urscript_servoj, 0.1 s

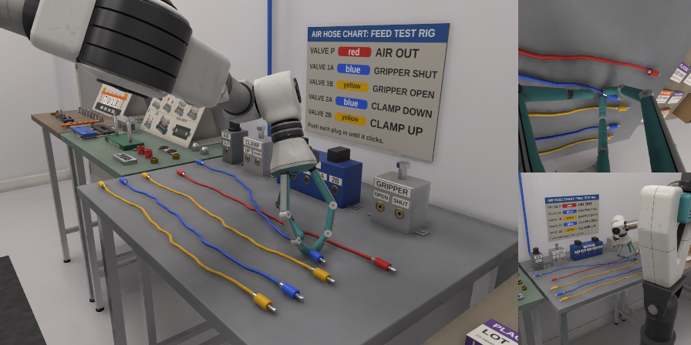R joints 52 64 -72 89 58 -94 144, 477 -594 861, -20 -39 -90, -42 -80 44, 15, tips 0 -27 168, 7 -1 195, -7 -1 195. Torso joints 449. Base. Camera -113 -937 1227, 75 58 -31, 61 -79 -1
servoj([0.9012, 1.1135, -1.2534, 1.5496, 1.0055, -1.6333, 2.5171])
rq_move(233)
set_thumb([0.000, -0.027, 0.168])
set_index([0.007, -0.001, 0.195])
set_middle([-0.007, -0.001, 0.195])
set_torso([0.449])
set_base([0.000, 0.000, 0.0000])

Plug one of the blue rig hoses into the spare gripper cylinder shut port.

servoj([0.9009, 1.1116, -1.2540, 1.5452, 1.0054, -1.6308, 2.5150])
rq_move(224)
set_thumb([0.000, -0.027, 0.167])
set_index([-0.012, -0.004, 0.188])
set_middle([0.012, -0.004, 0.188])
set_base([0.000, 0.000, 0.0001])
